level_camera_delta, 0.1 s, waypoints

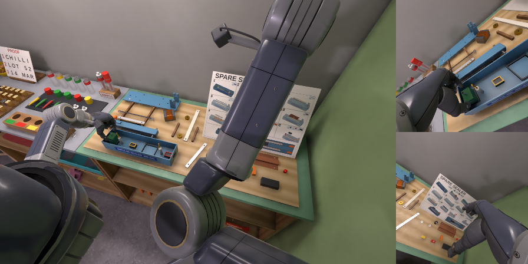R 148 295 359, 0 100 0, 35 0 94, 96, tips 15 -12 123, 21 106 124, 4 106 125, -13 107 122, -28 104 102. L -382 613 507, 1 100 -1, -29 -1 -96, 24, tips 14 -20 124, 15 -74 125, 6 -44 70, -10 -41 61, -22 -40 55. Base. Head 20 50. Camera 695, 0 77 64, 100 0 0

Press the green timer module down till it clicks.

R501500500500500500500 L500483500501500501501t500499500i500500500m500501503r500500502l501502504
